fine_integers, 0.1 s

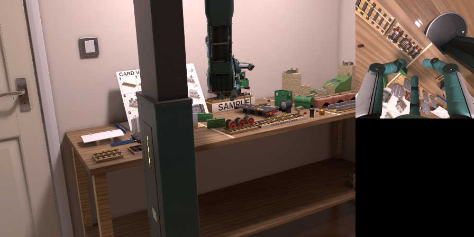R 261 311 157, 0 0 -100, -94 -34 0, 43, tips 0 -30 152, 26 15 153, -26 15 152. Base. Camera -408 -1026 436, 30 92 -24, 94 -32 -7
26059,31081,15740,-25726,18014,67,4284,0,-2956,15247,2588,1494,15274,-2575,1486,15239,0,0,0

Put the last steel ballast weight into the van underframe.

26040,31093,15741,-25726,18012,46,4313,0,-2975,15277,2659,1477,15243,-2545,1527,15208,-8,0,-563
